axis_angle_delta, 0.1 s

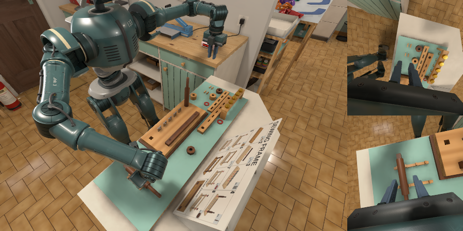R 484 -298 94, -47 3 -88, -2 100 4, 42. L 376 370 241, 0 0 -100, 100 -1 0, 18. Base. Camera 762 -433 712, -43 52 -74, 78 62 -2

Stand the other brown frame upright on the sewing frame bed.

right position: -0.2 -0.8 -1.4; rotation: -0.71 0.50 -0.50 3.0
left position: 0.0 0.0 0.0
base: 0.0 0.0 0.0
